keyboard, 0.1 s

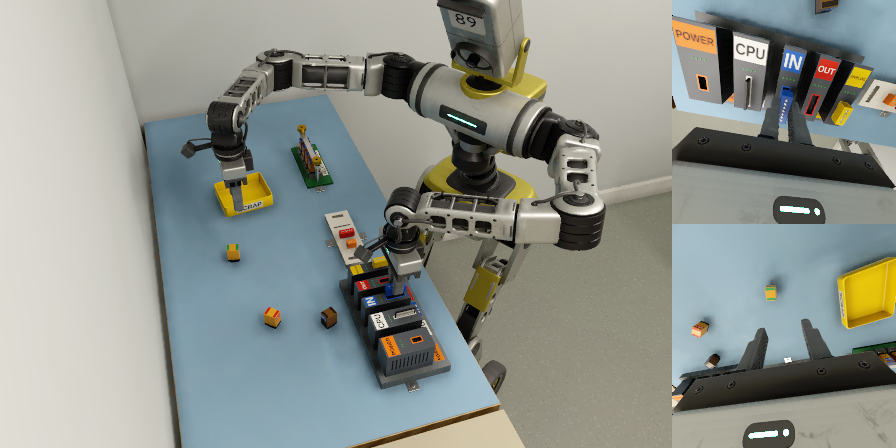R -222 861 1016, 0 100 0, -29 0 96, 48. L 123 916 805, 0 100 0, -28 0 96, 13. Base. Camera 1883, 0 68 73, 100 0 0

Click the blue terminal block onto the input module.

L> d1 f3 x13
